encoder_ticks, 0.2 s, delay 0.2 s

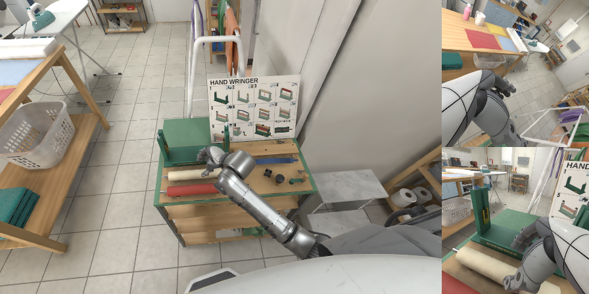R joints 3 12 -30 109 4 -55 51, 560 -75 81, 12 50 -86, 99 -11 8, 53, tips 13 16 134, 25 85 136, 7 86 135, -12 86 131. L joints 65 82 -22 120 -108 80 -41, 591 239 643, 61 -69 -39, -58 -72 37, 104, tips 9 10 133, 25 -112 135, 6 -113 135, -11 -113 131. Torso joints 883. Base. Head -17 52. Camera 127 -20 755, 59 -18 -79, -29 -96 0
2080,2188,1705,3292,2096,1419,2631,53,13,16,134,25,85,136,7,86,135,-12,86,131,2783,2977,1797,3409,822,2954,1586,104,9,10,133,25,-112,135,6,-113,135,-11,-113,131,883,0,0,2048,1853,2636

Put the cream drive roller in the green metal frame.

2079,2183,1689,3282,2074,1414,2740,52,13,17,134,25,85,136,7,86,135,-12,87,131,2783,2977,1797,3409,822,2954,1586,104,9,10,133,25,-112,135,6,-113,135,-11,-113,131,883,0,0,2048,1853,2636
